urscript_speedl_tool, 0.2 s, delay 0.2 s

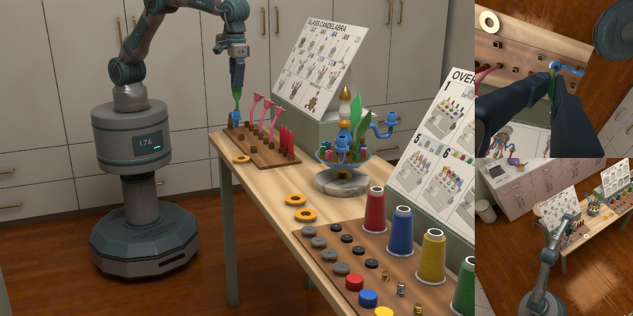R -20 374 1665, -3 100 0, -29 -1 96, 7. Base. Camera 1330, -2 36 93, 100 5 0

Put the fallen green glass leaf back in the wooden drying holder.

speedl(in_tool([0.001, 0.012, -0.001, 0.09, 0.00, 0.00]), a=5)
rq_move(254)
set_base([0.000, 0.000, 0.00])
